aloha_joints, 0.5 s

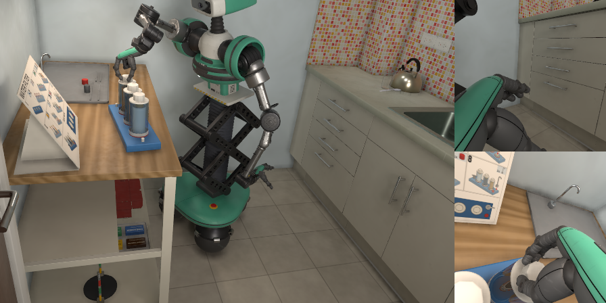R joints 122 -1 -101 69 82 -108 123, 558 25 1031, 4 1 -100, 51 -86 1, 21, tips 18 31 123, 23 62 123, 8 73 125, -10 43 56, -22 42 51. L joints -8 33 -40 54 58 -101 -127, -111 350 508, -77 31 -55, 60 63 -48, 96, tips 15 12 123, 21 -106 124, 4 -106 125, -13 -107 122, -28 -104 102. Torso joints 205. Base. Camera 1288 1376 1532, -63 -62 -47, -74 66 12
[-0.136, 0.569, -0.693, 0.948, 1.019, -1.770, -2.210, 1.00, 0.015, 0.012, 0.123, 0.021, -0.106, 0.124, 0.004, -0.106, 0.125, -0.013, -0.107, 0.122, -0.028, -0.104, 0.102, 2.132, -0.015, -1.763, 1.208, 1.437, -1.886, 2.139, 0.22, 0.018, 0.031, 0.123, 0.023, 0.062, 0.123, 0.008, 0.073, 0.125, -0.010, 0.043, 0.056, -0.022, 0.042, 0.051, 0.205, 0.000, 0.000, 0.000]

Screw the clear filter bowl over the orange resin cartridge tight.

[-0.136, 0.569, -0.693, 0.948, 1.019, -1.770, -2.210, 1.00, 0.015, 0.012, 0.123, 0.021, -0.106, 0.124, 0.004, -0.106, 0.125, -0.013, -0.107, 0.122, -0.028, -0.104, 0.102, 2.166, 0.204, -1.745, 1.542, 1.326, -1.601, 1.738, 0.49, 0.015, 0.013, 0.124, 0.023, 0.077, 0.125, 0.006, 0.083, 0.125, -0.010, 0.043, 0.060, -0.022, 0.041, 0.054, 0.205, 0.000, 0.000, 0.000]
